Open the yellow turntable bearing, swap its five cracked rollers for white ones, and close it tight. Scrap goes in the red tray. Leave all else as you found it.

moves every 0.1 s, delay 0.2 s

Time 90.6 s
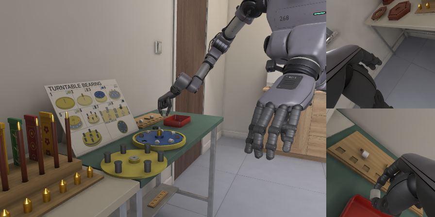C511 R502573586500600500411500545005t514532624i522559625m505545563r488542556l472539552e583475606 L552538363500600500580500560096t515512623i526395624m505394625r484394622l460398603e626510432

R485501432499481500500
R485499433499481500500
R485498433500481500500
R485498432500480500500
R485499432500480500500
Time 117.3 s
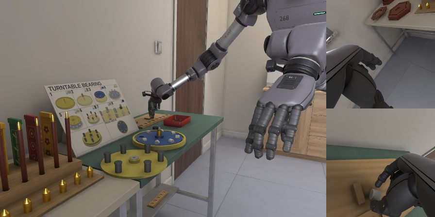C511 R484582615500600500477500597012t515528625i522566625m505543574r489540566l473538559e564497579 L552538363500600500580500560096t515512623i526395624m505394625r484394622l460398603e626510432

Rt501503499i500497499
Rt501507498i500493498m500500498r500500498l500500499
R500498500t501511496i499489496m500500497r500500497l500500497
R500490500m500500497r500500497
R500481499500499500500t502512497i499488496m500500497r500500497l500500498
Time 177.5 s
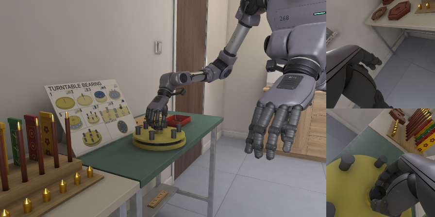C511 R497571511501600500436501423025t515528624i522568625m505569626r488562621l469563609e577508572 L552538363500600500580500560096t515512623i526395624m505394625r484394622l460398603e626510432

R499500499501558501500t501507498
R499500499501558501500t502508498i500495499
R499500499501558501500
R499500499501559500500t501509498m500495498
R499500499501558500500
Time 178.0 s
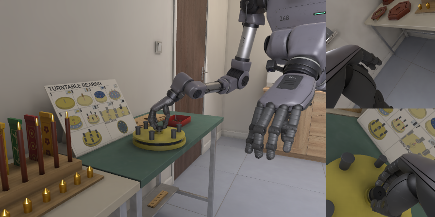C511 R496571511501600499401501516025t515528624i522568625m505569626r488562621l469563609e592519550 L552538363500600500580500560096t515512623i526395624m505394625r484394622l460398603e626510432

R499500499501558500500
R499500500501556500500t501506499i500497499m500497499
R499500500501547499500t501501500i500499500m500499500
R500499500501532499500t501500500i500501500m500501500
R500499500501518499500t501499500i500501500r500501500l500501500
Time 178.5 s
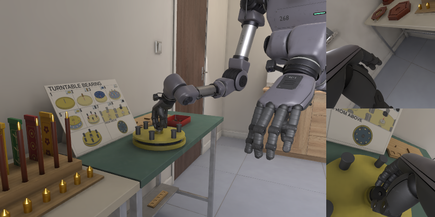C511 R496571511499600499461501592026t514527624i522567625m505569626r488562621l469563609e581519525 L552538363500600500580500560096t515512623i526395624m505394625r484394622l460398603e626510432

Ri500501500m500501500r500502500l500502500
Rt500499500i500501500r500502500
Rt500497500i500504500m500503500r500504500l499504500
Rt500497500
Rt500496500r500505500l499504500
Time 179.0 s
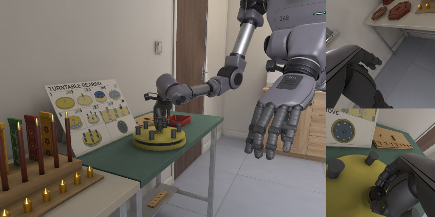C511 R496571511500600500482500598029t515526624i522569625m505571626r488564621l468565609e574517520 L552538363500600500580500560096t515512623i526395624m505394625r484394622l460398603e626510432

R500500500500494500500m500500499r499506500l499506500
R501500499500482500500
R502501500500468500500m500499500r500503500
R502501500500454500500
R501500501500446500500
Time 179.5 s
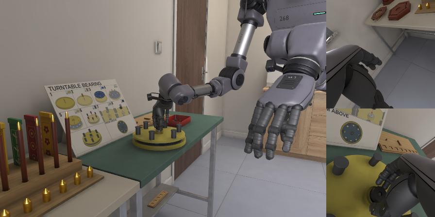C511 R496570510500600500465500594036t514522624i523573625m505573625r487572621l467573609e577518521 L552538363500600500580500560096t515512623i526395624m505394625r484394622l460398603e626510432

R501500501500444501500
R502500501499442501500
R502500501499443500500
R501499501499443500500
R500499501499443500500
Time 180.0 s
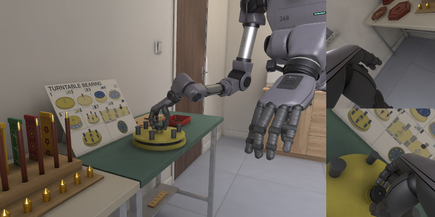C511 R497571511501600500403501524036t514521624i523573625m505572625r487572621l466573609e592521541 L552538363500600500580500560096t515512623i526395624m505394625r484394622l460398603e626510432

R500499502499443500500
R500499502499442500500
R499499502499443500500
R499499501499443499500
R499499501499442499500
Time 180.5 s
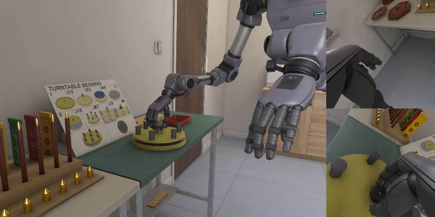C511 R497571511500600502430501429036t514521624i523573625m505572625r487572621l466573609e584512567 L552538363500600500580500560096t515512623i526395624m505394625r484394622l460398603e626510432

R498498501499443499500
R498498501499442498500t501503500i500497500m500496500r500497500l501497500
R498498500499443498500t501505500i500495500m500495500r500495500l501495500
R499499499499447498500i499493500m500499500
R501499500500457499500t500504500i500501500r500495500l501495500
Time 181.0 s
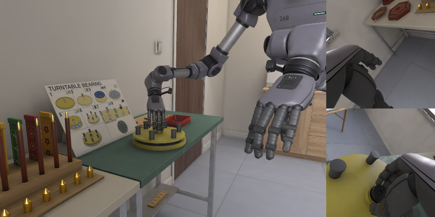C511 R496571512499600501527501404033t515523624i523571625m505571626r487571621l467571609e562504565 L552538363500600500580500560096t515512623i526395624m505394625r484394622l460398603e626510432

R501499501501470499500t500504500i500502500r500495500l501495500
R500499500501486499500t500503499i500496499m500498499
Rt501515495i499488497m500494498
Rt502527490i499483495m500490497r500499500
Rt503531488i499483495m500490497
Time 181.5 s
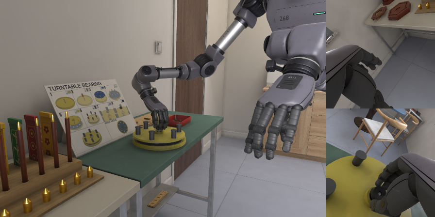C511 R496571512500600500574500432027t516527624i522568625m505570625r488563621l468564609e551504546 L552538363500600500580500560096t515512623i526395624m505394625r484394622l460398603e626510432

Rt503530488l500499500
R500499499500502500500t503530488m500490497r500499500
R500500499500514500500i499483495
R500500499500530500500
R501500499500538501500
R501500499499540501500
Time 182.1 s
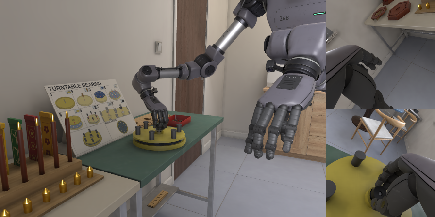C511 R496571512500600500571500430023t515529624i522566625m505569625r488562621l469563609e551504548 L552538363500600500580500560096t515512623i526395624m505394625r484394622l460398603e626510432

R500500499499540500500
R500500499499540500500
R500500498500540501500
R499500498500540501500t506530488m500489496
R499500498500540500500
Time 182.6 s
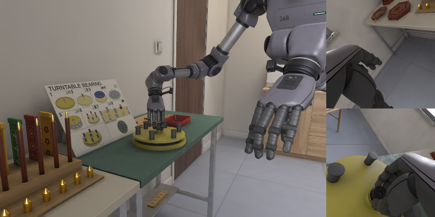C511 R497571512501600500503500400023t513530624i522566625m505569625r488562621l469563609e564504568 L552538363500600500580500560096t515512623i526395624m505394625r484394622l460398603e626510432

R499500499500540500500
R499500499500540501500
R499500499500541501500
R498500499500540500500t508530487
R498500500501539500500
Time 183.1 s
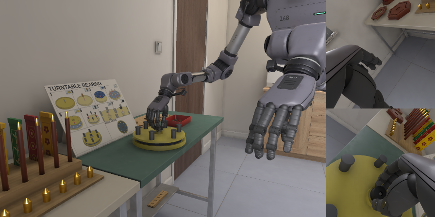C511 R497571511501600500442500419023t513530624i522566625m505569625r488562621l469563609e580509571 L552538363500600500580500560096t515512623i526395624m505394625r484394622l460398603e626510432

R498500500501530501500t511530488m500488496
R499500501500495500500
hold
Rt504527488m500487495
Rt500526489m500488496
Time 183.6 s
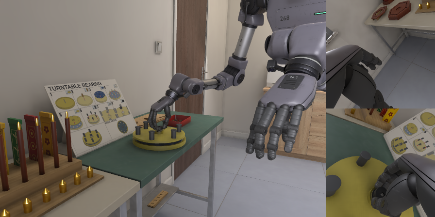C511 R497571510500600499409500458020t517532623i522563625m505570625r488562621l469563609e589515562 L552538362500600500580500560096t515512623i526395624m505394625r484394622l460398603e626510432

hold
R499500502501501500500
R499499502501506500500t499525490i499486495
R499499501500511500500
R498500501500514500500t499524490
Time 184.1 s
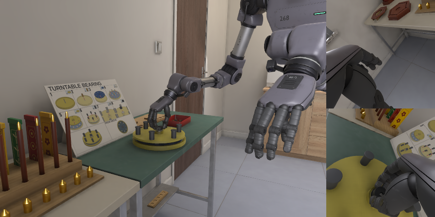C511 R497571510500600499412500453020t520532623i522564625m505569625r488562621l469563609e588514564 L552538363500600500580500560096t515512623i526395624m505394625r484394622l460398603e626510432

R498500502501514500500
R497499502501514500500t502524491i499488496
R497500503501512500500t503525490
R498499503501508500500
Rt505525490i499490496
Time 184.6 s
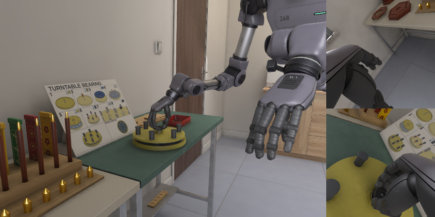C511 R497571510500600499404500471020t515531623i522563625m505570626r488562621l469563609e591517558 L552538363500600500580500560096t515512623i526395624m505394625r484394622l460398603e626510432

hold
hold
R499500502500500500500
hold
R499499502t506525490i499491497m500487495
hold
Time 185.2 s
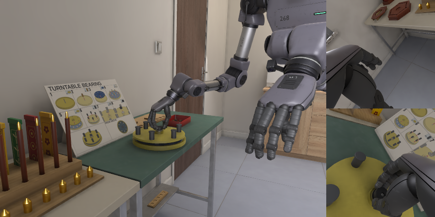C511 R497571509500600499402500480020t514531623i522562624m505570626r488562622l469563609e592518556 L552538363500600500580500560096t515512623i526395624m505394625r484394622l460398603e626510432

R499500501500500500500
hold
hold
Ri499489497m500484495r500496500l500498500
Rt502523491r500495498
